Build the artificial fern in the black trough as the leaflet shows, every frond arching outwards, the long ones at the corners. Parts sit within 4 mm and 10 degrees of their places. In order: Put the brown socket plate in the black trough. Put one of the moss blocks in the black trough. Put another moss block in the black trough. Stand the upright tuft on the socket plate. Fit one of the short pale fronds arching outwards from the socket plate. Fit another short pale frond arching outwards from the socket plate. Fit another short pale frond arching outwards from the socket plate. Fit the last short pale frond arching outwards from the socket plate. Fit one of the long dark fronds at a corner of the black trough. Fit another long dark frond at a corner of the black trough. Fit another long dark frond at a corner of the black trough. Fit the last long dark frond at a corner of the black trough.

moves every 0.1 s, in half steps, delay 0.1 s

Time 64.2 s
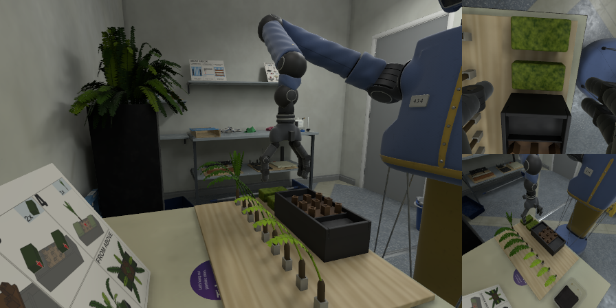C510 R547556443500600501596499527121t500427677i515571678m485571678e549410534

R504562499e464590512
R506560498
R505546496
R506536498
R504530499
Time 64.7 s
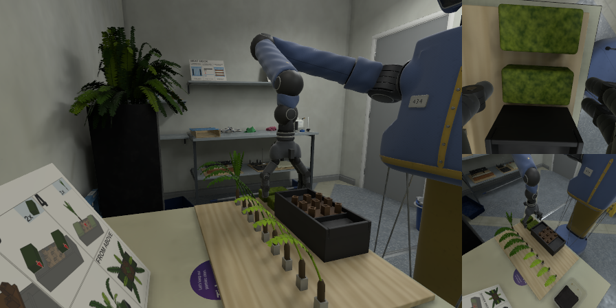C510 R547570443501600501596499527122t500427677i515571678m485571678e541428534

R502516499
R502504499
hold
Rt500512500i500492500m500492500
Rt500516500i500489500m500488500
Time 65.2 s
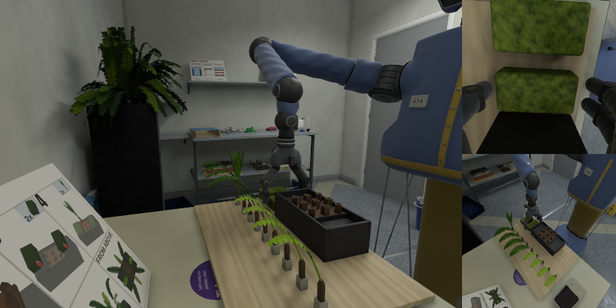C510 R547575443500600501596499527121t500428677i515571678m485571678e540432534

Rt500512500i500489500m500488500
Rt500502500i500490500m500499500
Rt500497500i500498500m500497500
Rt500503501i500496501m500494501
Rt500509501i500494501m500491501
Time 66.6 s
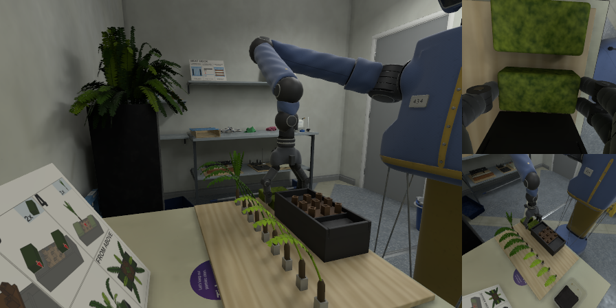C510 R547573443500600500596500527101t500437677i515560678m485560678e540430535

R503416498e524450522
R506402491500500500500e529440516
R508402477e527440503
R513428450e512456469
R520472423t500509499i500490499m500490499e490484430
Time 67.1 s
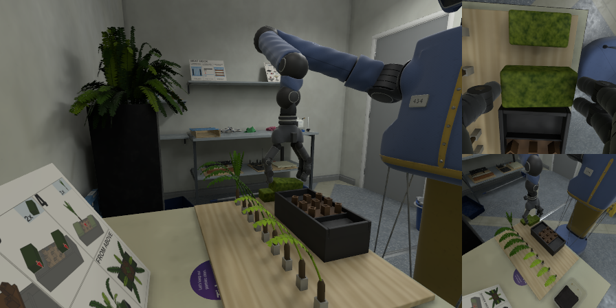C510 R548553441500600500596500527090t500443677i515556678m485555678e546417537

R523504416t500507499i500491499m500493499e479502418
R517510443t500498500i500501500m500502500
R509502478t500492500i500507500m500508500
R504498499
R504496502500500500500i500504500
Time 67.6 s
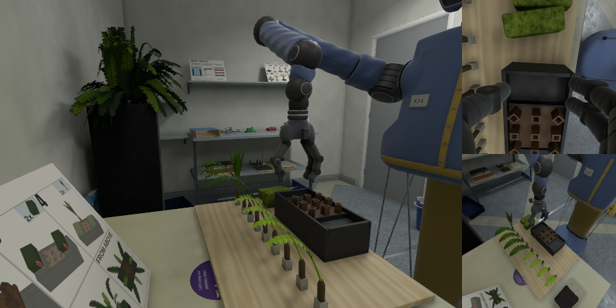C510 R552551426500600501596499527079t500448677i515550678m485550678e544415522

R503498498t500499500
R499500506t500491500i500509500m500509500
R495500521t500483500i500517500m500517500
R489502546498498501500
R484502566498496501500m500509500
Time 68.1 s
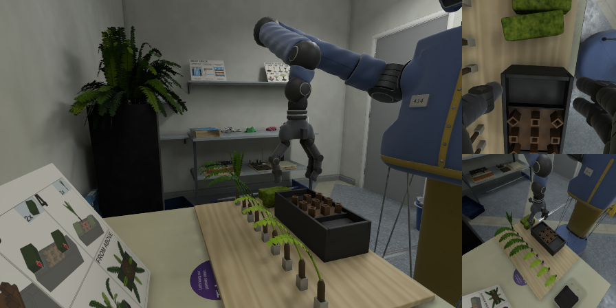C510 R551551429500600501596499527111t500433677i515566678m485566678e544416527

R481504581500496500500e516510585
R477504589500496500500e524508589
R475506588500496500500i500501500
R479506585501496502500e523530595
R482504570501496502500e514548586
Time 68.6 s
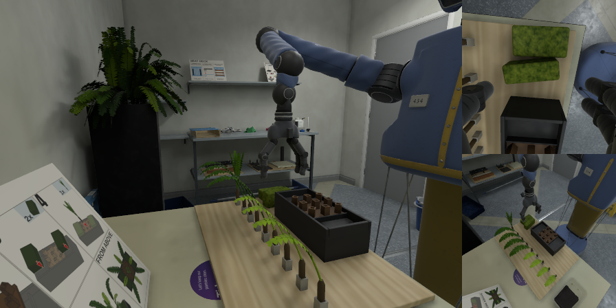C510 R545553452500600499595500531121t500428676i515571678m485571678e551420551

R488502554e511546569
R491500532
R497500517
hold
hold
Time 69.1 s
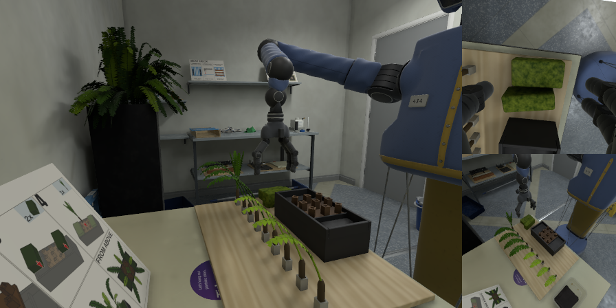C510 R542554463500600499595500532121t500428676i515571678m485571678e553426561

R502514499
R503532500500498500500
R503550500
R502558499500500500500e482536493
R503556498e483534490
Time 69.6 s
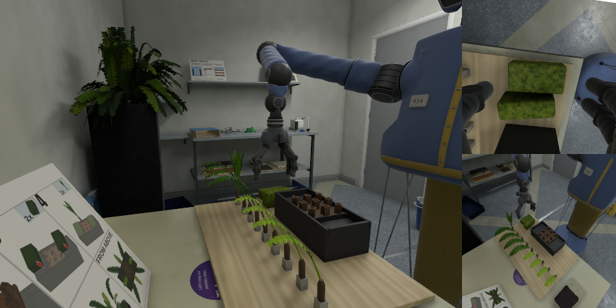C510 R542561463500600500594500533121t500428676i515571678m485571678e551430561

R503548498
R503538498e488546507
R504530499e490556517
R503516500e495542514
hold
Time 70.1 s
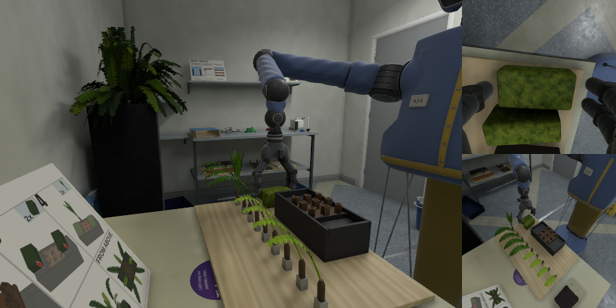C510 R542574463500600500594500533121t500428676i515571678m485571678e546440559

hold
Rt500505500i500496500m500495500
Rt500512500i500488500m500488500
R502498499i500488500m500488500
Rt500508500i500488500m500489500
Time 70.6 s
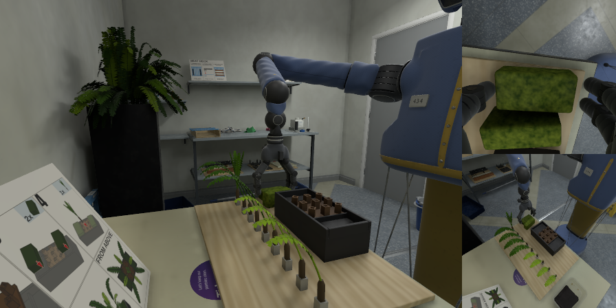C510 R542574463500600500594500533111t500433676i515567678m485566678e546442560

Rt500494500i500499500m500499500
Rt500499501i500497501m500497501
Rt500507501i500495500m500494500
Rt500514500i500488500m500488500
Rt500513500m500488500
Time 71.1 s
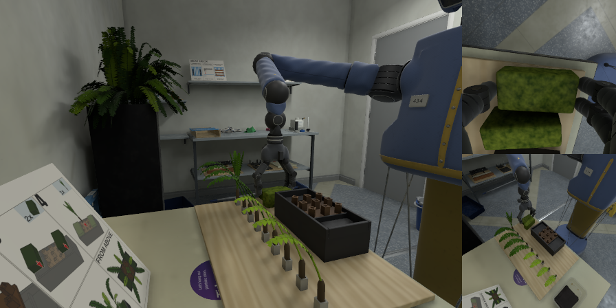C510 R542574463500600500594500533103t500434677i515560678m485560678e546442560

Rt500513500i500488500m500487500
hold
Rm500488500
hold
R502494499
R503480500
R501458502
R500430503
R501406502e527450523
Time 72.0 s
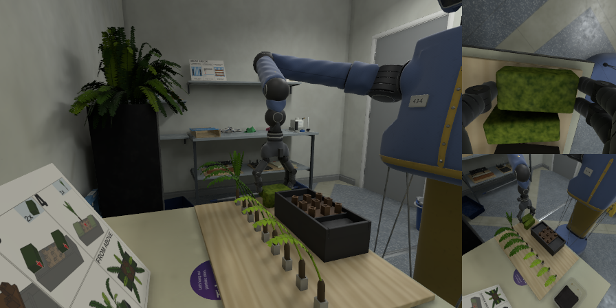C510 R542569463500600500594500533101t500435677i515558678m485558678e549438562

R504394495e527440510
R507396480
R517428445
R526464411502502499500e472470419
R531488390e461478394
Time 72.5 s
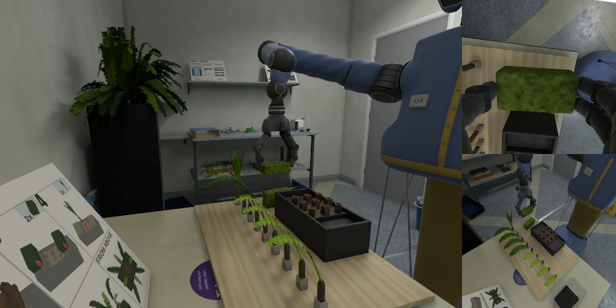C510 R544546456500600499594500533101t500435677i515558678m485558678e550424555

R534496388500502500500e463488390
R536500391e469494394
R536500391498502501500e471498394
R535500392e476500393
R533498391499502498500e480502393
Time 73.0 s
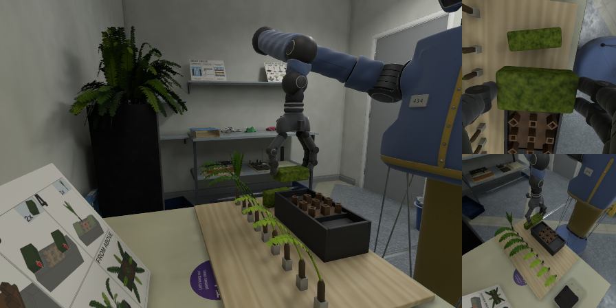C510 R551546430500600501595500531101t500435677i515558678m485558678e543421530

R533500391499502498500e486504394
R535500389498502501500e490506393
R536500391498502501500e494506395
R535498392e498508397
R533498396497502500500e503510400
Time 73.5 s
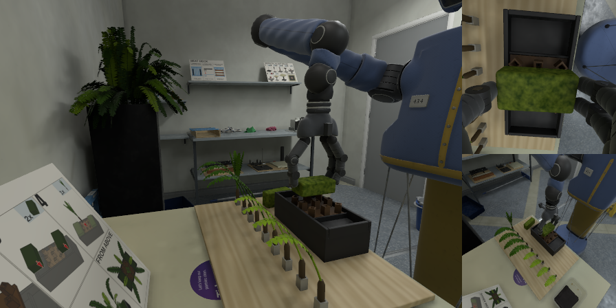C510 R559546401500600501596500529101t500435677i515558678m485558678e539421499

R530502406e505510412
R522508429498502501500
R515516456
R509518481
R504516495
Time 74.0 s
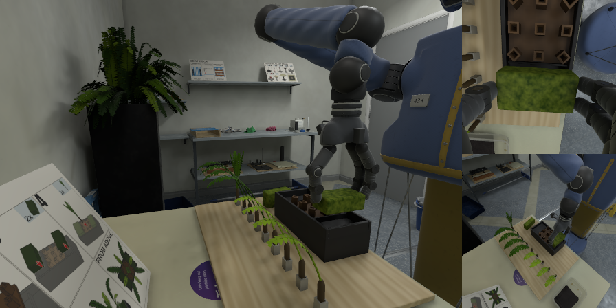C510 R565549380500600501596500528101t500435677i515558678m485558678e540423477

R502510499
R502506499
hold
hold
R504498499
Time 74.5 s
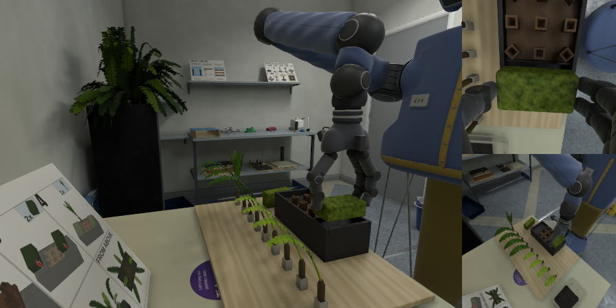C510 R565552379500600500596500528101t500435677i515558678m485558678e539425476

hold
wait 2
R502498499
R501500502
R501502504
R501504504502498499500
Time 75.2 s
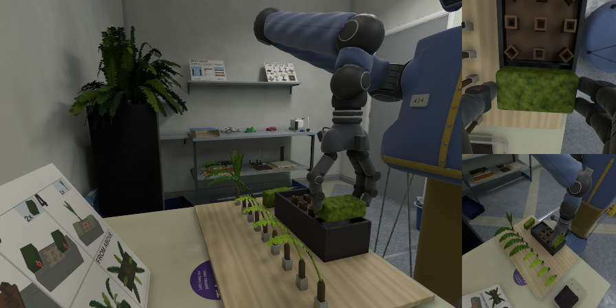C510 R565552380500600500596500528101t500435677i515558678m485558678e539425476

R501506502
R502508499
R503508498
R503508498
R503508498
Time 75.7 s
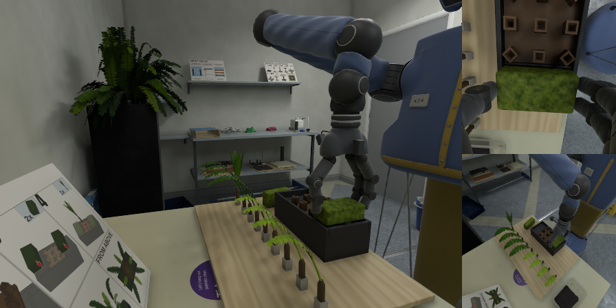C510 R565554380500600501596499529101t500435677i515558678m485558678e539427476

R503508498
R503508498
R502508499
R502498499
hold
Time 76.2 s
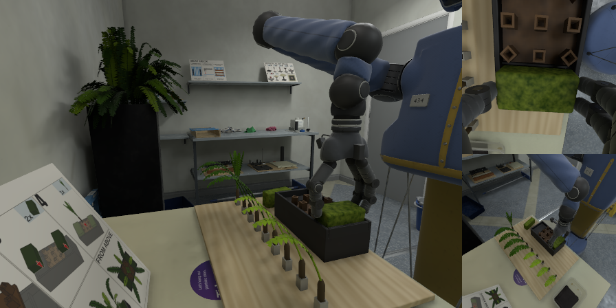C510 R565556380500600501596500529101t500435677i515558678m485558678e538429475

R503498500
hold
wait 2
R502496499
R502490499
R503486500
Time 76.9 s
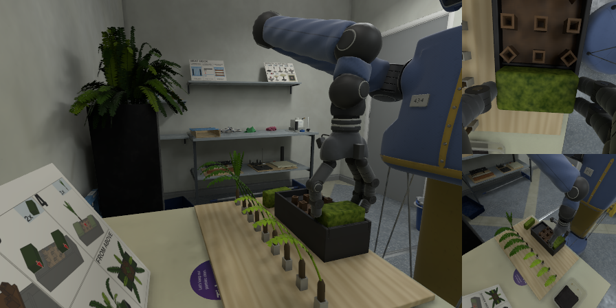C510 R565556380500600501596499528101t500435677i515558678m485558678e538428475

R503488500
hold
hold
hold
R502498499497500500500
R502498499490500497500
